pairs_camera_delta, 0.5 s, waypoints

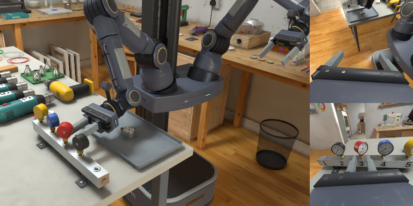R -226 87 875, -62 45 -65, -78 -30 54, 29. L 441 -169 1148, -70 71 -3, -37 -32 87, 110. Camera 545, 5 -90 -44

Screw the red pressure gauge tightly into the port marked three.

R: position x=-18 y=+1 z=+2 rotation rx=-5.9 ry=-30.9 rz=-11.9 | L: position x=+0 y=+0 z=+0 rotation rx=-0.1 ry=+0.0 rz=+0.0
